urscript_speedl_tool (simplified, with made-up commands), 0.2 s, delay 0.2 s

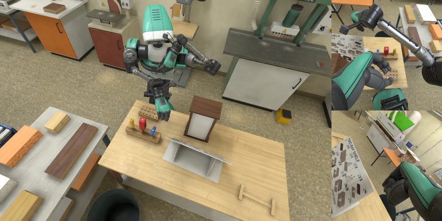R 30 819 552, 10 95 -29, 31 -31 -90, 0, tips 21 44 81, 17 48 124, 6 44 74, -10 40 66, -22 39 60. L -19 711 891, -56 78 30, 9 -30 95, 17, tips 15 -30 125, 24 -63 125, 6 -62 125, -10 -40 66, -21 -39 60. Base. Camera 1209, 2 80 60, 100 -3 0

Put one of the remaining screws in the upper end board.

right: speedl(in_tool([0.000, 0.000, 0.000, 0.00, 0.00, 0.00]), a=5)
right: rq_move(255)
right: set_thumb([0.000, 0.000, 0.000])
right: set_index([0.000, 0.000, 0.000])
right: set_middle([0.000, 0.000, 0.000])
right: set_ring([0.000, 0.000, 0.000])
right: set_little([0.000, 0.000, 0.000])
left: speedl(in_tool([-0.063, -0.045, 0.144, -0.07, -0.40, 0.62]), a=5)
left: rq_move(210)
left: set_thumb([0.000, 0.000, 0.000])
left: set_index([0.000, 0.000, 0.000])
left: set_middle([0.000, 0.000, 0.000])
left: set_ring([0.000, 0.000, 0.000])
left: set_little([0.000, 0.000, 0.000])
set_base([0.000, 0.000, 0.00])
